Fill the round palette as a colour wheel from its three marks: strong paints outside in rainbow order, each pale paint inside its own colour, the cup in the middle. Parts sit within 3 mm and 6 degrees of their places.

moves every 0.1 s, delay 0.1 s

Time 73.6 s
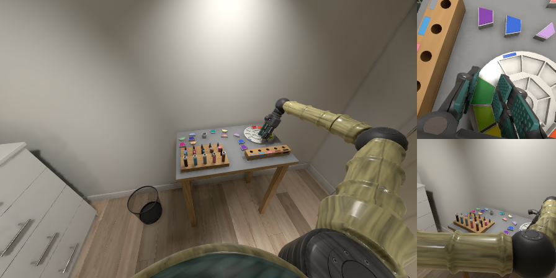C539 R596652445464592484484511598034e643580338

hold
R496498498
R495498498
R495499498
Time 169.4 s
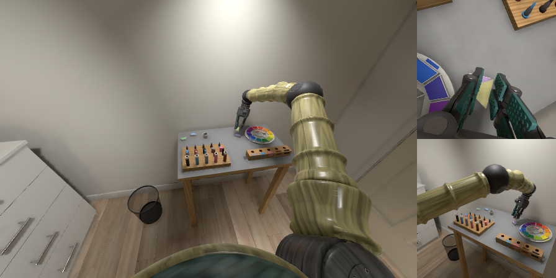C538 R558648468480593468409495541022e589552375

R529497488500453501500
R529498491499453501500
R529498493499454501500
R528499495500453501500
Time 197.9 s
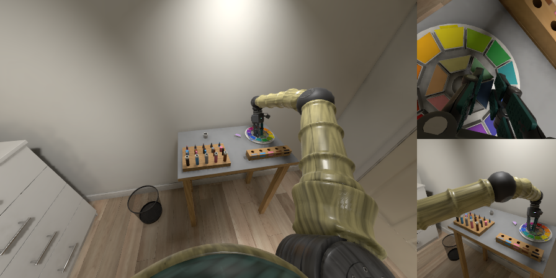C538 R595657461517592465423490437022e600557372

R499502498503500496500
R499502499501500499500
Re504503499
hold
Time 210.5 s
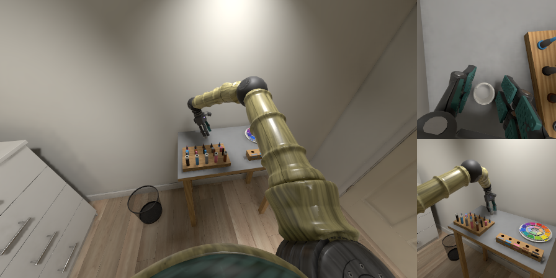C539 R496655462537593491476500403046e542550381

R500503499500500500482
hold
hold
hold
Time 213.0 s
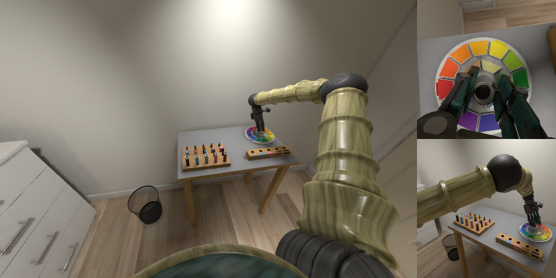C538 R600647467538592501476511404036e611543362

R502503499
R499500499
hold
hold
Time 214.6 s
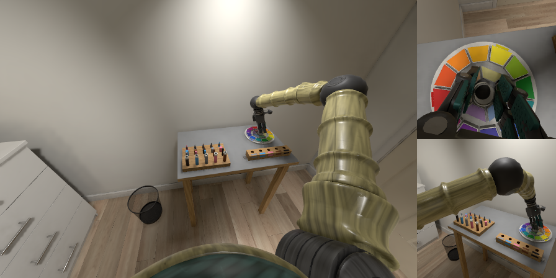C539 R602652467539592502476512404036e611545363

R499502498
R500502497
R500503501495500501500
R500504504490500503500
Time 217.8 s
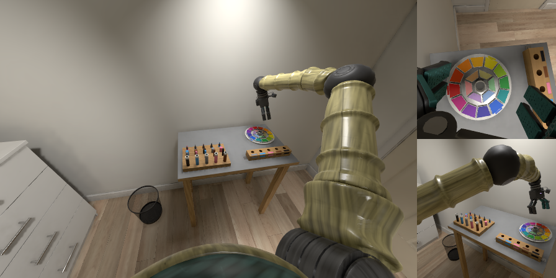C538 R602623468537593491476500403112e610536361

hold
hold
hold
hold
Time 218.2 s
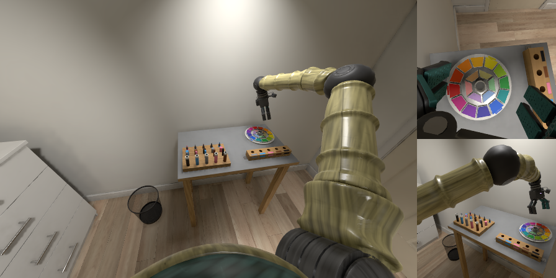C538 R602623468537593491476500403112e610536361

hold
hold
hold
hold
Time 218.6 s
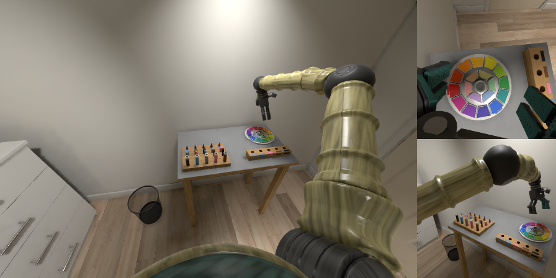C538 R602623468537593491476500403112e610536361

done
